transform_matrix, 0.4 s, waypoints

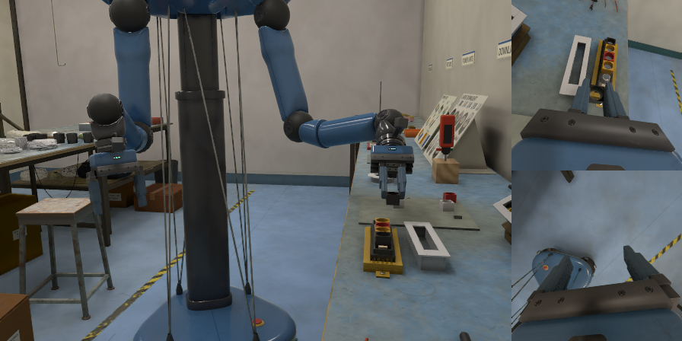R 463 -254 68, 21 9 -97, 42 -91 1, 94. L 626 341 93, 71 -35 -61, -43 -90 0, 27. Base. Camera 1495 -169 330, -96 22 -19, 23 97 -2
right matrix: 0.881 0.422 0.214 0.463 0.412 -0.906 0.092 -0.254 0.233 0.008 -0.973 0.068; gripper: 0.094
left matrix: 0.550 -0.433 0.714 0.626 -0.260 -0.901 -0.346 0.341 0.794 0.004 -0.608 0.093; gripper: 0.027
base: 0.000 0.000 0.000

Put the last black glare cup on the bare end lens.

right matrix: 0.881 0.422 0.214 0.463 0.412 -0.906 0.092 -0.254 0.233 0.007 -0.972 0.068
left matrix: 0.540 -0.455 0.708 0.661 -0.273 -0.890 -0.365 0.302 0.796 0.004 -0.605 0.087; gripper: 0.023
